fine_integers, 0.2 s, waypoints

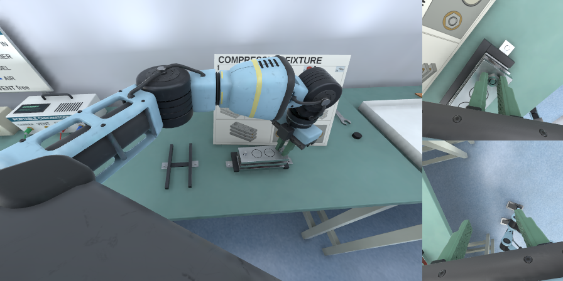R 343 -374 171, 1 0 -100, -87 -49 -1, 68. L 555 -44 74, 0 0 -100, -61 -79 1, 16. Base. Head 25 50. Camera 189 32 472, 59 27 -76, 42 -91 0
34296,-37403,17145,-27087,15887,-146,6772,55514,-4364,7399,29702,-10062,-31,1610,0,0,0,4315,8694

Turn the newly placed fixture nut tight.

34325,-37373,17172,-27090,15887,-144,6772,55583,-4350,7407,29764,-10082,64,2710,5,13,-3,4299,8694
